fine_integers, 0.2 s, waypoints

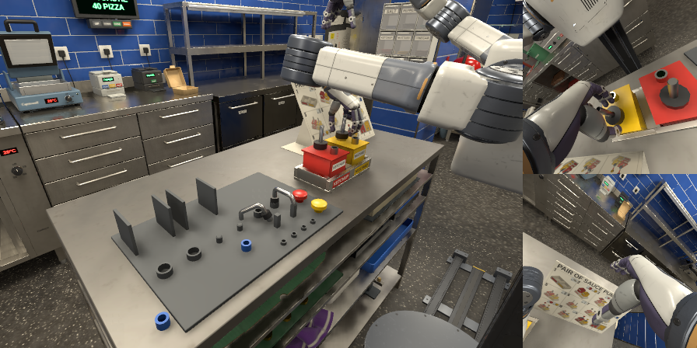R 623 -125 445, 0 0 -100, 100 0 0, 96, tips 15 -12 123, 21 106 124, 4 106 125, -13 107 122, -28 104 102. L 467 9 138, 0 1 -100, 97 25 0, 47, tips 15 -15 124, 24 -77 126, 6 -78 125, -10 -41 61, -22 -40 55. Base. Camera -23 786 421, 67 -59 -45, -66 -75 0
62296,-12452,44512,-22202,-22220,0,9600,1495,-1203,12306,2111,10564,12424,395,10633,12533,-1254,10668,12163,-2809,10437,10222,46706,927,13806,-19153,-24855,-62,4739,1468,-1509,12440,2395,-7729,12566,605,-7767,12526,-970,-4080,6121,-2186,-3957,5542,0,0,0

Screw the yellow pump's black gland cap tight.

62272,-12491,44498,-22206,-22219,3,9600,1492,-1200,12307,2112,10562,12425,393,10631,12533,-1256,10666,12164,-2810,10436,10223,46625,878,13901,-12096,-29033,-3,4663,1477,-1606,12471,2388,-7693,12571,604,-7751,12532,-969,-4059,6270,-2074,-3906,5854,-1,1,-3
